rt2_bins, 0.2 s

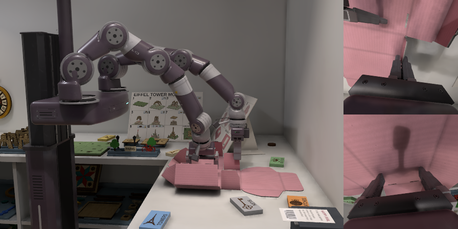R 453 57 779, 0 42 -91, -100 0 0, 93. L 588 121 820, 0 -1 -100, 3 100 -1, 8. Base. Camera 551 -1348 1208, -15 98 -15, 99 15 -2

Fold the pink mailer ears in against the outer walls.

0 128 128 128 128 128 128 0 128 127 127 128 128 128 242 128 128 128
